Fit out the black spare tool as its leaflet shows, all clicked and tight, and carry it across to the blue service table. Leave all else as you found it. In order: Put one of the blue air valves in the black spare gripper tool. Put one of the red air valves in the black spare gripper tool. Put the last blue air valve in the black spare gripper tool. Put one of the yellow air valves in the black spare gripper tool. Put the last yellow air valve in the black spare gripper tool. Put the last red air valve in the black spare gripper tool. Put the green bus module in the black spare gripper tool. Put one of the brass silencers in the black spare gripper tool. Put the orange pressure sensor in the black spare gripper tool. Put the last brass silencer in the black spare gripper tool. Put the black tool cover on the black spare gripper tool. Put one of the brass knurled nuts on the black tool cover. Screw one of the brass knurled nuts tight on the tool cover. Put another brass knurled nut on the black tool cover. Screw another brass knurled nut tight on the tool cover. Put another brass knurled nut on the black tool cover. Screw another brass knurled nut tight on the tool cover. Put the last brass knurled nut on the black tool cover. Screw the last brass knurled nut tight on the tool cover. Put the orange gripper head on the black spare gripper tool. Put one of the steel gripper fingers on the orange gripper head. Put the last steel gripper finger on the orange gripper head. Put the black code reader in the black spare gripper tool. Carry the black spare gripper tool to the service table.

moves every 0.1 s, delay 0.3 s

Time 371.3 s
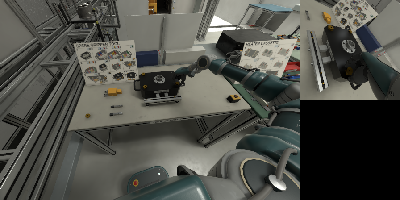C552 R547615376497600500427497568008t499530624i531562625m507545569r490542562l478540556e609559291 E483552

Ri495492497
Rt511507499i495492497
Rt511508498i494492497
Rt512509497i494491496
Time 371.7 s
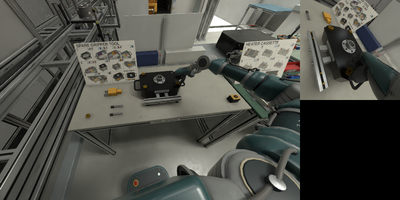C552 R547615376497600500427497568002t501534624i528558625m507545570r490542562l478540556e609559291 E483552

Rt512510497i494491496
Rt512511496i495490496
Ri495489496
Rt509513496
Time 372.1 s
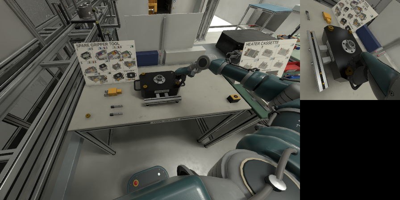C552 R547615376497600500427497568008t506531625i523562626m507545570r490542562l478540556e609559291 E483552

Rt503500500i496501500
Rt501497500i498503500
Rt500495500i499504500
Rt498497499i503503499
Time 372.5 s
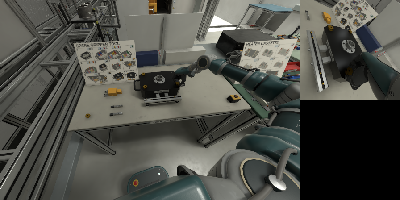C552 R547615376497600500427497568011t514529624i516564625m507545570r490542562l478540556e609559291 E483552

Rt492500500i508500500
Rt487504500i513496500
Rt486507500i513493500
Rt492508500i507492500
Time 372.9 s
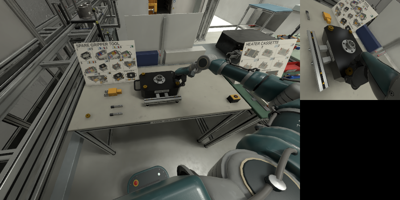C552 R547615376497600500427497568017t512525624i517568625m507545570r490542562l478540556e609559291 E483552

Rt501510500i500491499
Rt508512499i494489497
Rt510512498i493488496
Rt511507499i495491497
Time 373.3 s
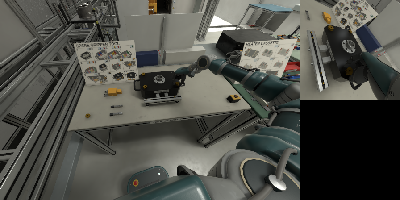C552 R547615376497600500427498568006t498532624i531561626m507545570r490542562l478540556e609559291 E483552

Rt511507499i495492497
Rt511507499i494492497
Rt512508498i494492496
Rt512509497i494491496
